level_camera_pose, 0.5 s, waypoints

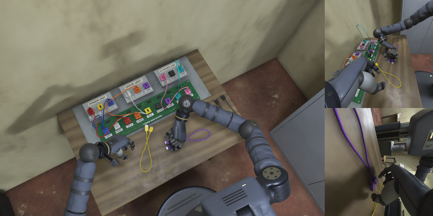R 73 1464 372, -63 72 -30, 39 -4 -92, 33, tips 14 15 124, 16 83 124, 6 43 74, -10 40 66, -22 39 59. L -106 1308 288, 33 92 -21, -52 -1 -85, 16, tips 15 -25 124, 15 -69 126, 6 -43 74, -10 -40 66, -22 -39 59. Base. Camera 1489, 2 94 35, 100 -3 0
R518866343437572470539496408033t500500500i500500500m500500500r500500500l500500500 L474827322533592479448499415016t500500500i500500500m500500500r500500500l500500500 B500500500

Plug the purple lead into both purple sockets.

R519863342429563467541498409018t500509500i500485501
